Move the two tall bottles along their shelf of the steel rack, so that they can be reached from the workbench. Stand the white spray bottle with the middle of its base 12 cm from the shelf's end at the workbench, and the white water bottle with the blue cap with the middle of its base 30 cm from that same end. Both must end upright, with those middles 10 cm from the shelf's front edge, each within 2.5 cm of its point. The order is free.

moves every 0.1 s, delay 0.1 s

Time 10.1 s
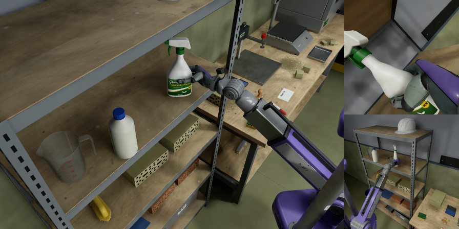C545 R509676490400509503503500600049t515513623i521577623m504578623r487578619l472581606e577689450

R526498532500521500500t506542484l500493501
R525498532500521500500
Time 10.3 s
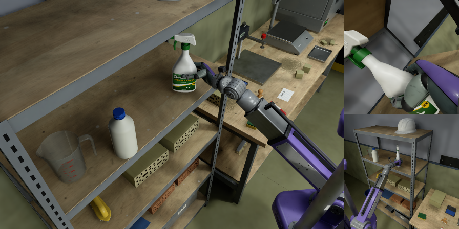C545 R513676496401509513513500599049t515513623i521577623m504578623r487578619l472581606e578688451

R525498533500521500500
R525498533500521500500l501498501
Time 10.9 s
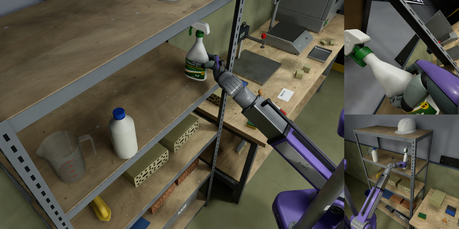C545 R529676519417508555555500583049t517513623i521577623m504577623r487577619l472577607e574688457

R513503516500511500500
R509508510500507500500
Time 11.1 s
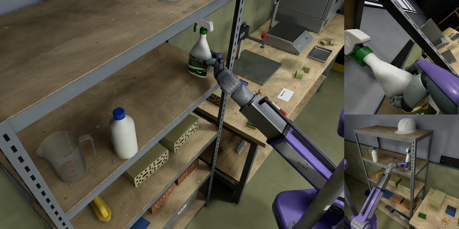C545 R531677523421509560561500580049t517513623i521577623m504577623r487577619l472577607e573689459

R504511504
R503510501t502542484
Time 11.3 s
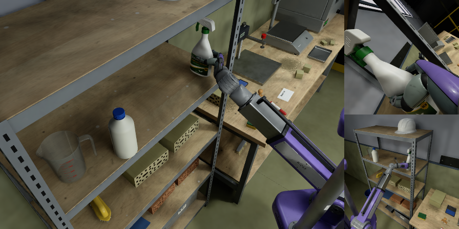C545 R532679525423509563564500577049t517513623i521577623m504577623r487577619l472577607e572691459

R502505499500501500500
hold
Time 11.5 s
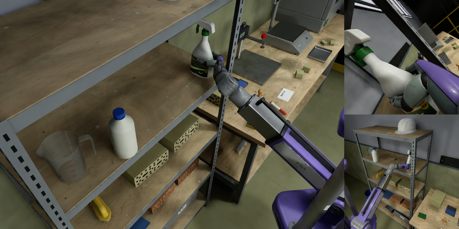C545 R532681525423509564564500577049t517513623i521577623m504577623r487577619l472577607e572693459

hold
hold
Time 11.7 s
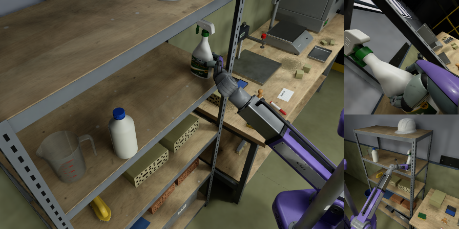C545 R532681525424509564564500577049t517513623i521577623m504577623r487577619l472577607e572693459

R502498499
Rt501542484l500498500
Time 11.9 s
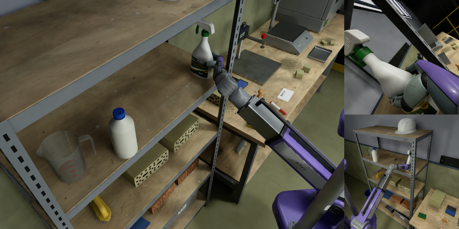C545 R532681525424509564564500577049t517513623i521577623m504577623r487577619l472577607e572693459

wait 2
R502499499t500527493i500485498m501492498r500496500l500499500
Rt500505500i500497500m500499500r500499500l500499500
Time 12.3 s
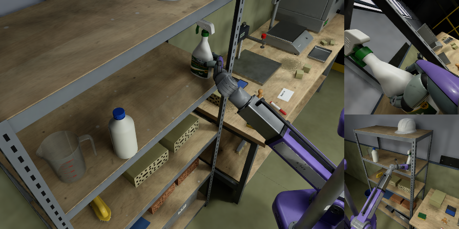C545 R532681525424509564564500577049t517513623i521577623m504577623r487577619l472577607e572693459

Rt500499500i500501500m500501500r500501500l500501500
hold
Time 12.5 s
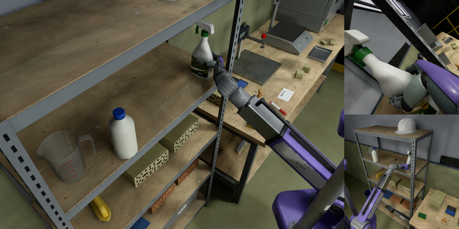C545 R532681525424509564564500577053t516510623i521577623m504578623r487578619l472578607e572693459

Rt501501499i500501500m500501500r500501500l500502500
Rt501501499i500501500m500502500r500502500
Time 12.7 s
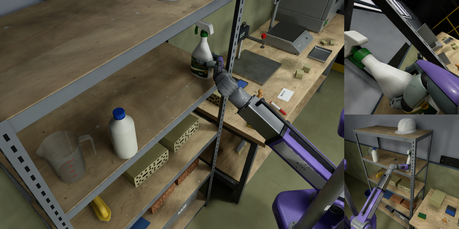C545 R532681525424509564564500577054t516510623i521578623m504579623r487578619l472579607e572693459

Rt501498499i500504500m500504500r500504500l500504499
Rt500495499i500507500m500507500r500508500l500507498
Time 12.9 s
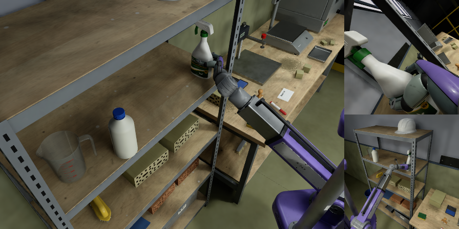C545 R532681525424509564564500577056t517509623i521580623m504580623r487580619l472580607e572693459

Rt499494499i500510500m500509500r500510500l500508498
R501499500t498494500i500511499m500511500r500511500l500508497
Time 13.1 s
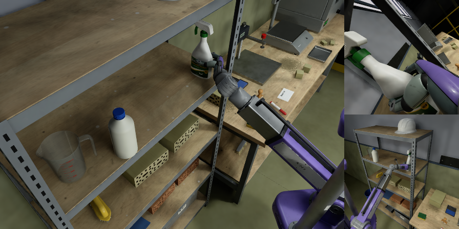C545 R533681525424509564564500577066t517505622i521586623m504586623r487587619l473586605e572693459

Rt499495500i500510498m500511500r501509500l500508497
Rt499494500i500510498m500511500r500511500l500508497
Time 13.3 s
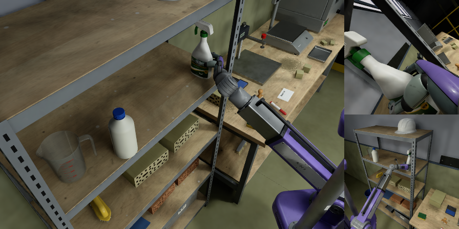C545 R532681525424509564564500577076t515501622i521593622m504593623r487593619l473591604e572693459

Rt500494500i500507498m500508500r500506500l499507497
Ri500503499m500503500r500504500
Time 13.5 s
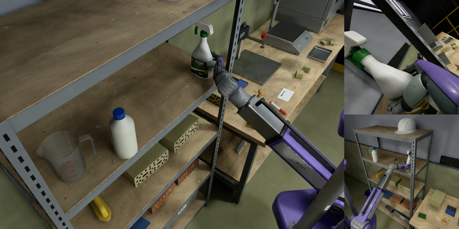C545 R532681525424509564564500577086t515498622i521598621m504599623r487599619l472596602e572693459

R504499497i500501500m500501500r500502500
R510500491t500495500i500504499m500504500r500504500l500503498
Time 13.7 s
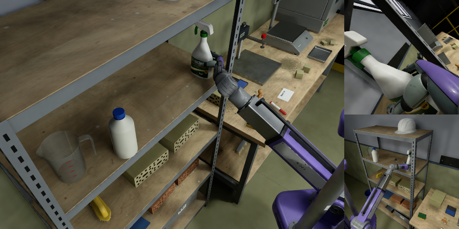C545 R533681525424509564564500577089t515496622i521599620m504600623r487600619l472598601e572693459

R517500483t500494500i500505499m500505500r500505500l500504498
R523500475500501500500
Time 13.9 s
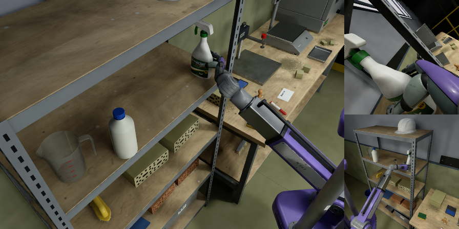C545 R537682520424509564564500576093t515491622i521603619m504604623r487605619l472601599e575693456

R524498467
R517498457500502500500
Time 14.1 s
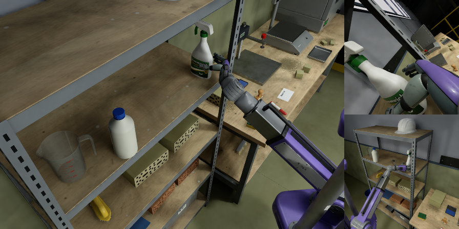C545 R541682515424509565565500576093t515490622i521603619m504605623r487605619l472601599e579694450

R507497450
R494497447500499500500
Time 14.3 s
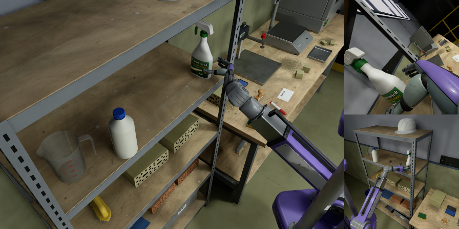C545 R543681505425509566566500575093t515490622i521604619m504605623r487606619l472601598e581694441

R485497447500497500500
R478496448500495500500
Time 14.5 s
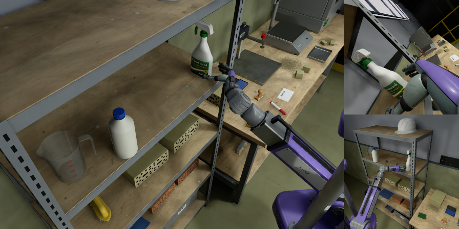C545 R540681494424509564565500576093t515490622i521604619m504605623r487606619l472601598e580694432

R475496450500494500500
R472496452500494500500
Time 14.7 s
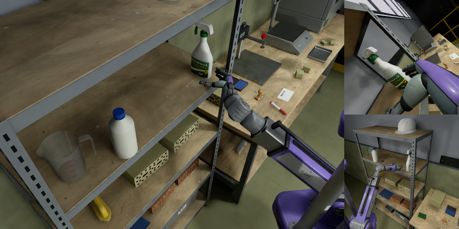C545 R535680484422509562562500579093t515490622i521604619m504605623r487605619l472601598e577693425

R471496453500494500500
R469496454500493500500
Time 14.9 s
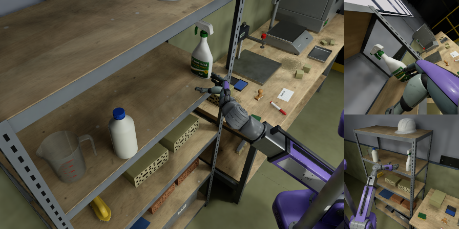C545 R529680474420509559559500581093t515490622i521604619m504605623r487605619l472601598e574693417

R469496454500492501500
R468496455500492501500
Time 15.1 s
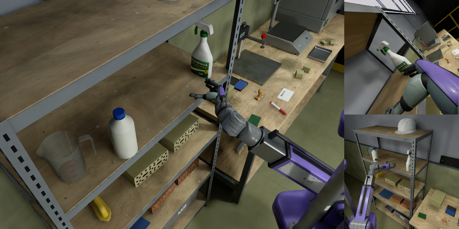C545 R521679462416509554554500584093t515490622i521604619m504605623r487605619l472601598e570692410

R468497455500492500500
R467497455500492500500
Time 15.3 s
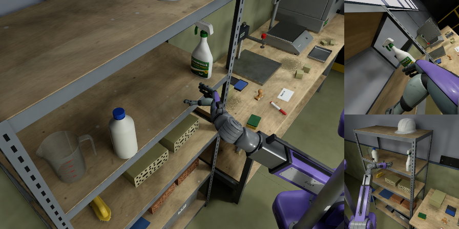C545 R514679452413509549550500587093t515490622i521604619m504605623r487605619l472601598e567691404

R467496455500492500500
R467496455500492500500
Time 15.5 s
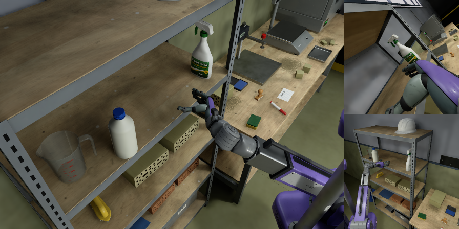C545 R509678445412509546546500589093t515490622i521604619m504605623r487605619l472601598e562690397

R468497455500492500500
R468497455500492500500
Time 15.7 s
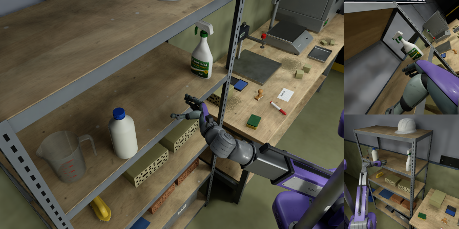C545 R502678435409509541542500591093t515490622i521604619m504605623r487605619l472601598e558690390

R469496455500492500500
R469496455500492500500
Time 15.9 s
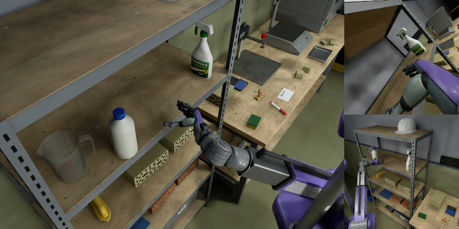C545 R496677426407509537537500593093t515490622i521604619m504605623r487605619l472601598e554689384

R471497455500493500500
R473497457500493500500
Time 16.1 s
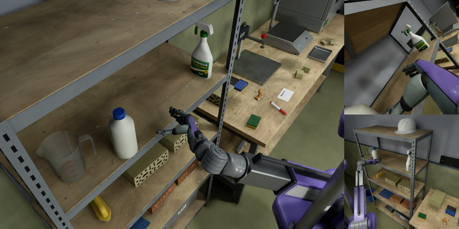C545 R488677414406509531532500595093t515490622i521604619m504605623r487605619l472601598e550688377

R478497461500494500500
R485497471500495500500
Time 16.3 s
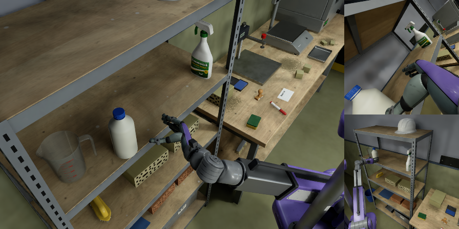C545 R484676407405509529529500596093t515490622i521604619m504605623r487605619l472601598e546687371

R492498482
R497499492500498501500
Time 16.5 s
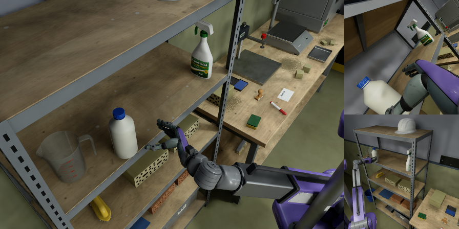C545 R482676403404509527527500596093t515490622i521604619m504605623r487605619l472601598e545687368

hold
hold
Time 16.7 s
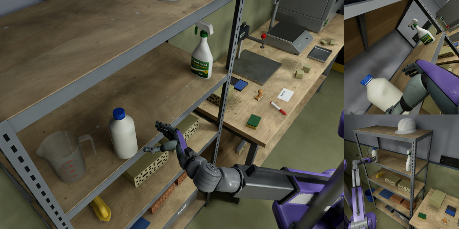C545 R482676402404509526526500597093t515490622i521604619m504605623r487605619l472601598e545687367

hold
hold
hold
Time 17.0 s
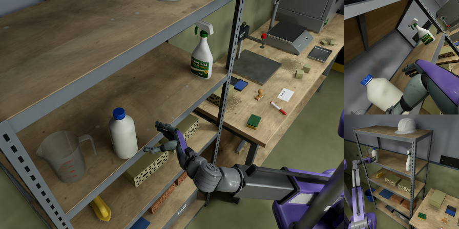C545 R482676402404508526526500597093t515490622i521604619m504605623r487605619l472601598e545687367

R501499503
hold
hold
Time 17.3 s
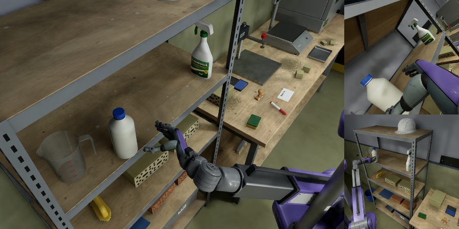C545 R481676402404508526526500597093t515490622i521604619m504605623r487605619l472601598e545687368

hold
R493500504
R483501507
